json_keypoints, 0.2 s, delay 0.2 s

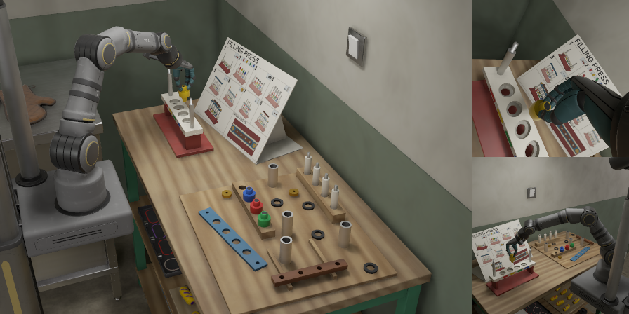R 475 391 182, 0 0 -100, 91 42 0, 13, tips 12 24 104, 18 51 106, 4 49 105. Base. Camera -32 -1399 1085, 30 79 -54, 93 -36 0
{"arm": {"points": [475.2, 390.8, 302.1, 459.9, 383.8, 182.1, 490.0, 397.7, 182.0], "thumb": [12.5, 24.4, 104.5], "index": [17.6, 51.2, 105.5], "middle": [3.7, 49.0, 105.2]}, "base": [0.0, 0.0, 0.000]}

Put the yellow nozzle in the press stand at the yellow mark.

{"arm": {"points": [460.6, 417.8, 271.7, 451.3, 413.9, 151.6, 469.9, 422.5, 151.7], "thumb": [13.5, 31.4, 102.5], "index": [17.5, 45.2, 103.4], "middle": [3.2, 46.1, 104.1]}, "base": [0.2, 0.0, 0.000]}
